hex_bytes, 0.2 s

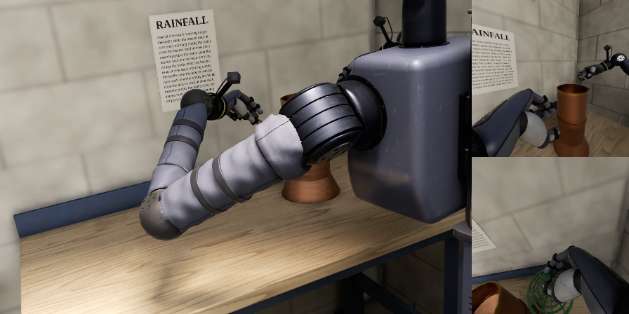R 313 260 1494, -79 60 -13, -14 3 99, 13, tips 15 33 124, 24 61 125, 7 61 125, -10 42 56, -22 42 51. L 23 282 1223, 66 68 32, 3 41 -91, 24, tips 15 -27 124, 24 -66 126, 7 -66 125, -10 -40 67, -21 -39 59. Base. Camera 1294, -4 30 95, 99 12 0

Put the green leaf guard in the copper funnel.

A2979970E87188F7BDFF9800800800800800800800800800800800800800800800800800800800800800BE1800800800800800800800800800800800800800800800800800800
